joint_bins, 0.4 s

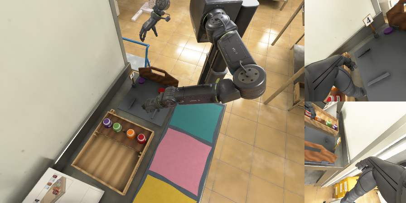R joints 138 13 -139 140 46 -43 123, 378 -29 222, 0 0 -100, 92 39 0, 81, tips 13 -10 103, 18 89 104, 3 90 105, -11 90 102, -24 88 86. L joints 67 100 -96 115 81 -25 -1, 386 425 106, -1 0 -100, -95 32 1, 58, tips 12 -4 105, 20 -74 106, 6 -75 105, -8 -34 56, -18 -32 50. Torso joints 841. Base. Camera 381 839 857, 0 -53 -85, -100 5 -3

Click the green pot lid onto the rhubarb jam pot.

128 128 128 128 128 128 128 255 128 128 128 128 128 128 128 128 128 128 128 128 128 128 128 119 141 120 158 148 135 69 182 128 128 128 128 128 128 128 128 128 128 128 128 128 128 128 128 128 128 128
